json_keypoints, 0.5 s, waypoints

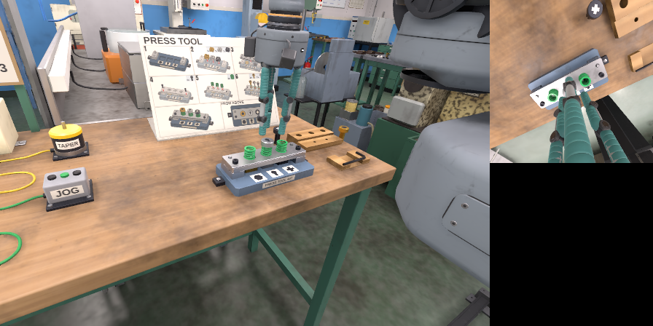R 498 64 116, 1 0 -100, 27 -96 0, 37. Camera 49 396 335, 74 -45 -50, -48 -87 7
{"arm": {"points": [497.4, 64.1, 236.1, 490.4, 92.1, 116.2, 505.7, 36.9, 116.1]}}

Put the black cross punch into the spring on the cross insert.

{"arm": {"points": [603.7, -44.7, 204.1, 597.0, -14.8, 84.3, 611.4, -73.3, 84.0]}}
